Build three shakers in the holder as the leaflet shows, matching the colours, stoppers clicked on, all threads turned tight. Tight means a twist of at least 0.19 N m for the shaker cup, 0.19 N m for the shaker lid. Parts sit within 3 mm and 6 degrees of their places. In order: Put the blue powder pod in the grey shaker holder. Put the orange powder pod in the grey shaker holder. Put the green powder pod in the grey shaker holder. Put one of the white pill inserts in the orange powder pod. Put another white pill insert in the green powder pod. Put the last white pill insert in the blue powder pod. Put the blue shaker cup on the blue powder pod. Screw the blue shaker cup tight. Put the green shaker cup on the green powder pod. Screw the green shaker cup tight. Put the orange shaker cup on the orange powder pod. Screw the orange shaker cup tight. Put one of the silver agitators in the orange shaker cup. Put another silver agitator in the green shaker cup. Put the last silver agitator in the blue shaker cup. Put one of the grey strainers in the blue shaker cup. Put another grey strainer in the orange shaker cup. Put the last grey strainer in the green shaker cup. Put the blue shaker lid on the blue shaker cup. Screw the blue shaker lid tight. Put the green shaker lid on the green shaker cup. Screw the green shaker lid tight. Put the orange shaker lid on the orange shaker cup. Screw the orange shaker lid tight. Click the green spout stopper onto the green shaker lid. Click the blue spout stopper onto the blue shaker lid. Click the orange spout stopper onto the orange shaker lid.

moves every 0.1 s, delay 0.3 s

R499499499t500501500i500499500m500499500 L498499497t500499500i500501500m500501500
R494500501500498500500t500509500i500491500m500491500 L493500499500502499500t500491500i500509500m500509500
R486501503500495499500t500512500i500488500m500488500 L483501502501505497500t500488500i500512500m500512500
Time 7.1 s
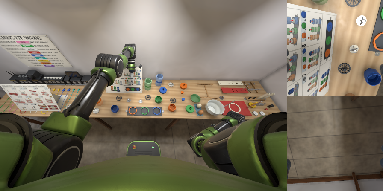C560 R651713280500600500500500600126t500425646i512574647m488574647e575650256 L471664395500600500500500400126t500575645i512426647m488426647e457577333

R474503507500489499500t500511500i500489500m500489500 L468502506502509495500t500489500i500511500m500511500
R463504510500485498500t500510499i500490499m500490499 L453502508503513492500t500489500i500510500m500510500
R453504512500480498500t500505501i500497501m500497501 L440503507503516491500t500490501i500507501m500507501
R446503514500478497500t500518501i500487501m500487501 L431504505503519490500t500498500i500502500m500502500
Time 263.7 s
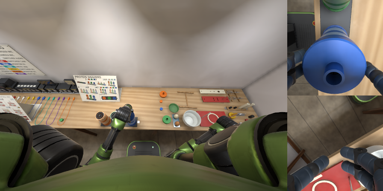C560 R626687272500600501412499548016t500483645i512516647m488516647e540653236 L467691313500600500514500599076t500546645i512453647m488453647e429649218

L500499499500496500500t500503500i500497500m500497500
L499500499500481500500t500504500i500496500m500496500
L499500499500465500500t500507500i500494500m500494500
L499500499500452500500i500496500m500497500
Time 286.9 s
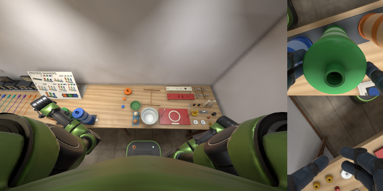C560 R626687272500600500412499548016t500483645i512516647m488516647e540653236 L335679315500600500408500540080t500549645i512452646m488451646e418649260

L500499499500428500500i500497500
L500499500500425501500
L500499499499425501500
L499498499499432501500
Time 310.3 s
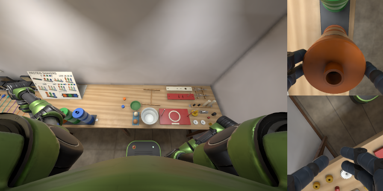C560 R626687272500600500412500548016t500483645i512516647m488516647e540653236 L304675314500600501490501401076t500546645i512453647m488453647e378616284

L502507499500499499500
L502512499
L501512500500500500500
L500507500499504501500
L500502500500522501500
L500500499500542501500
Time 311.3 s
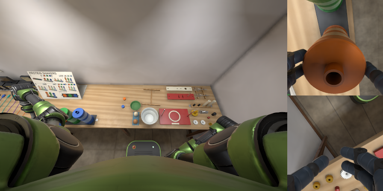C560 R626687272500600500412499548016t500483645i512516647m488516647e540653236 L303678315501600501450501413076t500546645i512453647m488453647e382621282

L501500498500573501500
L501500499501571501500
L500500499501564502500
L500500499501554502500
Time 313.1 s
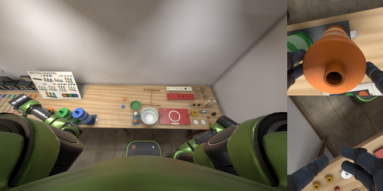C560 R626687272500600500412499548016t500483645i512516647m488516647e540653236 L304679315501600500403501524081t500549645i512451646m488451646e395637269

L500498499499434501500
L500498499499434501500
L500497499499434501500
L500497498499434501500
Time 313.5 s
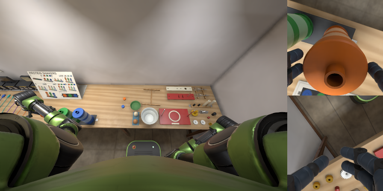C560 R626687272500600500412499548016t500483645i512516647m488516647e540653236 L304679315501600501411502455092t500555645i512446646m488447646e392633275

L501497498499433501500
L501498498499435501500
L501498498499441500500
L501497498499451500500t500495500i500505500m500505500
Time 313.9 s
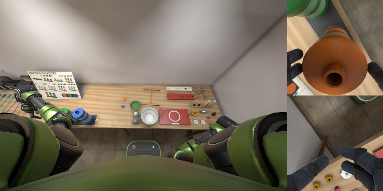C560 R626687272500600500412499548016t500483645i512516647m488516647e540653236 L304679315500600501462501408092t500555645i512446646m488447646e384623282

L502497498499468500500t500487500i500512500m500512500
Lt500497500i500502500m500503500
L502498498500495500500t500491500i500506500m500507500
L501498498500503500500t500486500i500510500m500510500
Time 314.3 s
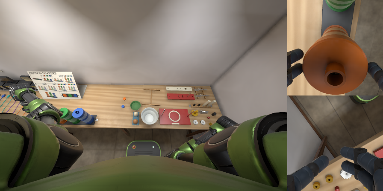C560 R626687272500600500412499548016t500483645i512516647m488516647e540653236 L304679315500600500508500400083t500551645i512451646m488451646e375610286

L501499499500521500500t500481499i500514500m500514500
L500499499500539500500t500483499i500514500
L501499499500554500500t500482498i500516499m500516499
L501499499500561500500m500515499
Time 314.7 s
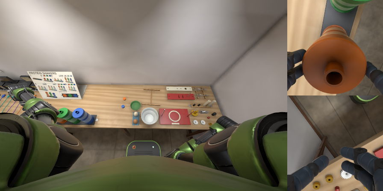C560 R626687272500600500412499548016t500483645i512516647m488516647e540653236 L304679314500600500508500400076t500546645i512453647m488453646e375610286

L502499499500564500500
L501499499500564501500
L501499498500564501500
L501499498500564501500
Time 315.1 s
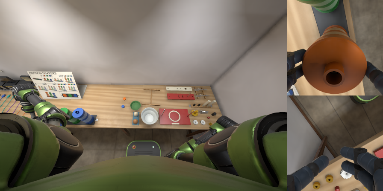C560 R626687272500600500412500548016t500483645i512516647m488516647e540653236 L303679315501600500451501413076t500546645i512453647m488454647e384623282

L501499498500564501500
L501499499500563501500
L500499499501557501500
L500499499501548501500
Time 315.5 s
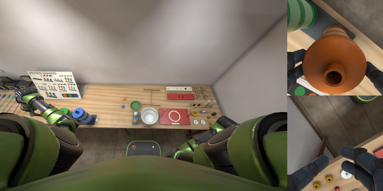C560 R626687272500600500412500548016t500483645i512516647m488516647e540653236 L304679315501600500407501464076t500546645i512453647m488454647e392633275

L500499499501535501500
L501498499501524500500t500487499i500512499m500511499
Lt500496500i500504500m500504500
L501499499501505500500t500501500i500499500m500499500
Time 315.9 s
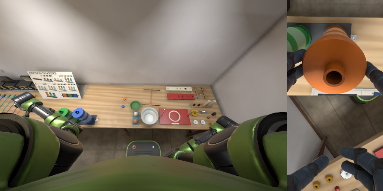C560 R626687272500600500412499548016t500483645i512516647m488516647e540653236 L303679315500600499402500522076t500546645i512453647m488454647e395637270

Lt500502500i500498500m500498500
L501499499500495500500t500503500i500497500m500497500
L501499498500479500500t500504500i500496500m500496500
L501499498500460500500t500507500i500494500m500493500
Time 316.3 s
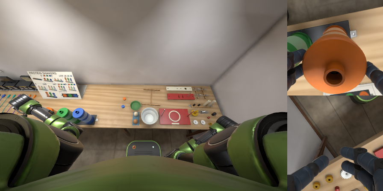C560 R626687272500600500412500548016t500483645i512516647m488516647e540653236 L303679315500600500404500529080t500549645i512451647m488452647e395637269

L501499498500445500500t500505500i500496500m500495500
L501498499500437501500
L500498499499434501500
L500498499499434501500
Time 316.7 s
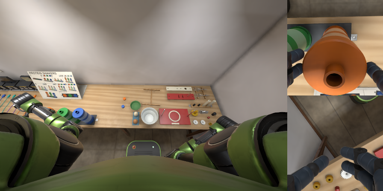C560 R626687272500600500412499548016t500483645i512516647m488516647e540653236 L304680315501600500400501497091t500554645i512446647m488446647e394636271

L500497499499434501500
L500497499499434501500
L501498499499433501500
L501498498499435500500
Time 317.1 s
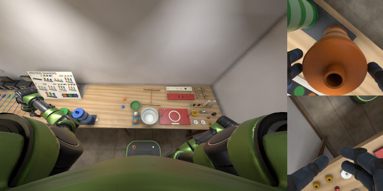C560 R626687272500600500412499548016t500483645i512516647m488516647e540653236 L304680315501600501432501427092t500555645i512446647m488446647e388629278

L502497498499441500500
L502497497499451500500t500495500i500504500m500504500
L502497497499468500500t500487500i500512500m500512500
Lm500512500
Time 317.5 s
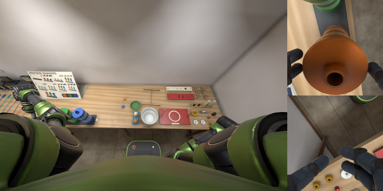C560 R626687272500600500412499548016t500483645i512516647m488516647e540653236 L304680315500600501493501400092t500555645i512446647m488446647e378615284

L501498498500495500500t500497500i500502500m500502500
L501498499500503500500t500493500i500505500m500504500
L501498499500521500500t500486499i500510500m500509500
L501499499500539500500t500483499i500513500m500512500
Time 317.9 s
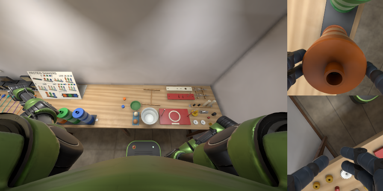C560 R626687272500600500412499548016t500483645i512516647m488516647e540653236 L304679314500600500513500401078t500548645i512452647m488453647e374608286

L501499499500554500500t500482498i500516499m500515499
L501499499500561500500t500482498
L501499499500563500500
L501499499500564501500
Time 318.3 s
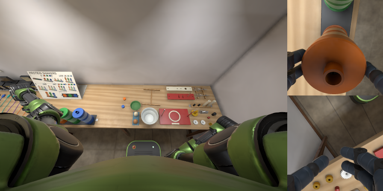C560 R626687272500600500412500548016t500483645i512516647m488516647e540653236 L304679314500600500482500402076t500546645i512452647m488453647e379616284

L501499498500564501500
L501499498500564501500
L501498498500564501500
L501498499500563501500
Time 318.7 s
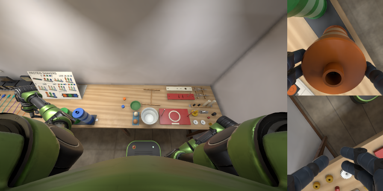C560 R626687272500600500412500548016t500483645i512516647m488516647e540653236 L303680315501600500424501435076t500546645i512452647m488453647e388629278

L501498499500556501500
L501498499501547501500
L501498499501535501500
L500498498501524500500
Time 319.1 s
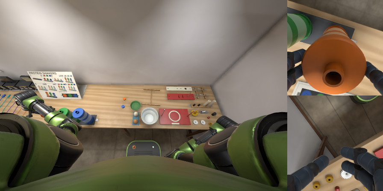C560 R626687272500600500412500548016t500483645i512516647m488516647e540653236 L304680315500600499400501503076t500546645i512452647m488453647e394636272

L501498499501514500500
hold
hold
hold
